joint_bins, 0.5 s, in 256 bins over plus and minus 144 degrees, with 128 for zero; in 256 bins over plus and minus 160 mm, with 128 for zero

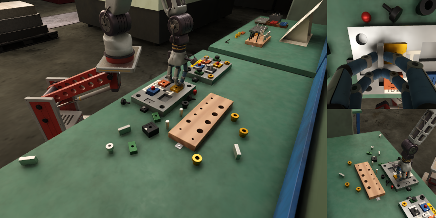R joints 40 24 128 -1 28 86, 603 -274 55, 0 -1 -100, -58 -81 1, 6, tips 19 -12 145, 18 9 145, -18 5 145, -18 -5 145. Torso joints 415. Base. Camera 553 -1070 503, -1 79 -61, 100 3 2

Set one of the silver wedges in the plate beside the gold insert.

128 127 128 129 129 127 26 128 118 131 128 143 134 128 142 134 128 114 134 128 128 128 128
